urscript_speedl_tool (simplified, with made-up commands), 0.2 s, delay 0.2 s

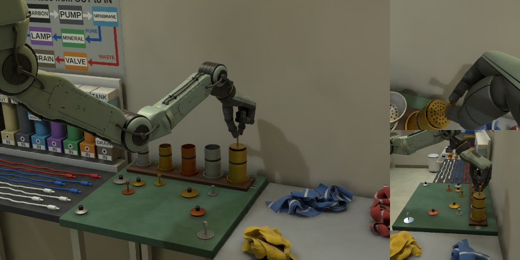R 114 703 1809, 3 100 3, 70 -4 71, 0, tips 19 45 148, 22 71 150, 8 53 76, -13 51 68. Base. Camera 895, -1 36 93, 100 4 0

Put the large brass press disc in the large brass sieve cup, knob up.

speedl(in_tool([0.003, 0.001, 0.012, 0.00, 0.00, 0.00]), a=5)
rq_move(255)
set_thumb([0.000, 0.000, 0.000])
set_index([0.000, 0.000, 0.000])
set_middle([0.000, 0.000, 0.000])
set_ring([0.000, 0.000, 0.000])
set_base([0.000, 0.000, 0.00])
